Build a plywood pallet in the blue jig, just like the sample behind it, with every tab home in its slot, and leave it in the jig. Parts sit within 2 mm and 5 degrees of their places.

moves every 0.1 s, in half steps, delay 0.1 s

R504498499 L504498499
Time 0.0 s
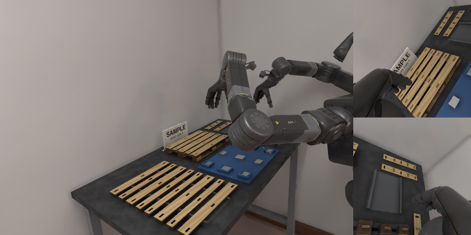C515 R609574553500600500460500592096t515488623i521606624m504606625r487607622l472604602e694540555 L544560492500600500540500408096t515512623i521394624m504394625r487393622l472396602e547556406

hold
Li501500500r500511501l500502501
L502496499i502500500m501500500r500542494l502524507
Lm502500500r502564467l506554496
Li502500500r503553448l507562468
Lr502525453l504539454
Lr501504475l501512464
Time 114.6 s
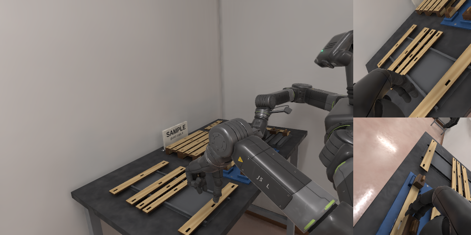C515 R580611482500600500434500425030t515523624i524568626m507568626r490543556l478542551e656564549 L513593389500600500552500415041t515481625i524425626m506425626r490460566l479461560e567578312

R498512492
hold
hold
R502498501
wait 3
R503498503
hold
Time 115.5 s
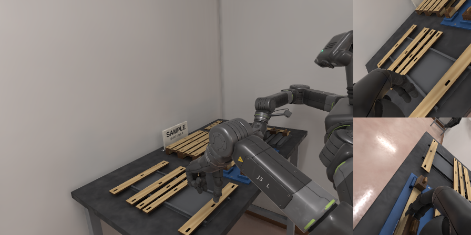C515 R579612481500600500434500425030t515523624i524568626m507568626r490543556l478542551e655565549 L513593389500600500552500415041t515481625i524425626m506425626r490460566l479461560e567578312

hold
hold
R502502499501500502500
R500506500
R500510500
R500510500
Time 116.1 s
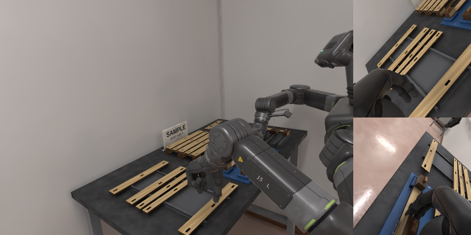C515 R579613481499600500434499425030t515523624i524568626m507568626r490543556l478542551e655565549 L513593389500600500552500415041t515481625i524425626m506425626r490460566l479461560e567578312

R502508499
R502506499
R502508501
R502508501
hold
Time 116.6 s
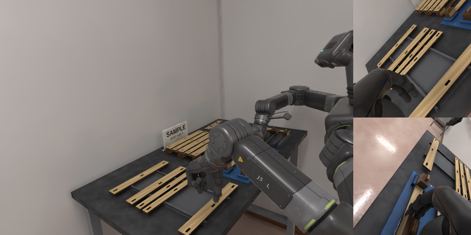C515 R579616481499600500434499425030t515523624i524568626m507568625r490543556l478542551e655567549 L513593389500600500552500415041t515481625i524425626m506425626r490460566l479461560e567578312

hold
Rt501516497i499492498m499493498
Rt500505499i500497499m500497499
R502498499t500499500i500501500m500501500
Rt500499500i500501500
R502496501t500499500i500502500m500502500
R502492501t500498500i500503500m500502500
R502480501t500495500i500507500m500507500r500499501l500499501
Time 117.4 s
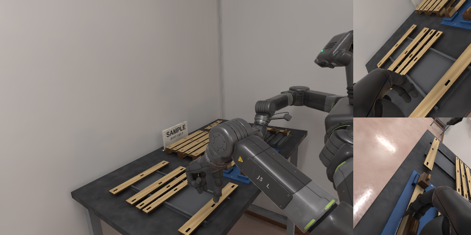C515 R579616481499600500434499425035t515520624i524571626m506571626r490543556l478542551e655567549 L513593389500600500552500415041t515481625i524425626m506425626r490460566l479461560e567578312

R502466501t500496500i500505500m500505500r500499502
R503444503t500499500r500498506l500499504
R506430513r500499504l501499504
R518438543r500497505l501499506e539474508
R534456578r500498504e568488513
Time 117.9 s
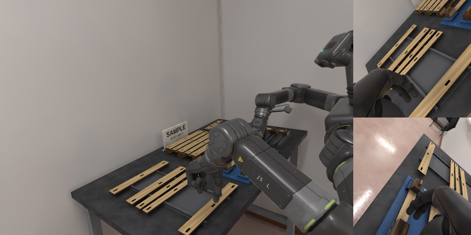C515 R580604483499600500434499425043t515518624i524576626m507576626r490541561l478540555e658561549 L513593389500600500552500415041t515481625i524425626m506425626r490460566l479461560e567578312

R542480600l500500503
R546498608l500500502
R546508608r500501501
R547508610r500501501
R547508610r500501501e568512498
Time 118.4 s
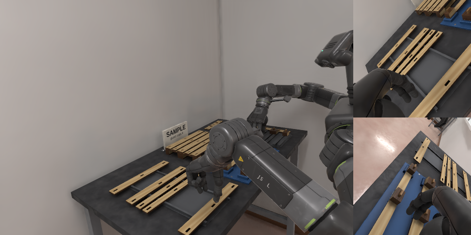C515 R590601508499600500434499425043t515518624i524576626m507576626r490539565l478539559e679566552 L513593389500600500552500415041t515481625i524425626m506425626r490460566l479461560e567578312

R547508610r500501501e561508496
R547508610e550506495
R547508612r500500501e542508495
R545508610e534508495
R544508608e524506496
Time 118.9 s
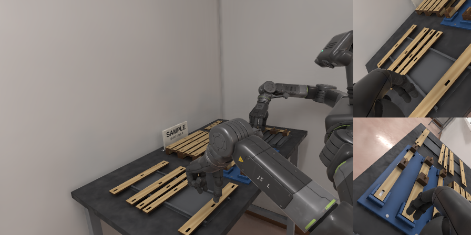C515 R600603532499600500434499425043t515518624i524576626m507576626r490540566l478539559e690568551 L513593389500600500552500415041t515481625i524425626m506425626r490460566l479461560e567578312

R544506608e515504496
R547508610e510502497 Le498502501
R546510608501500498500
R543510604
R534514588
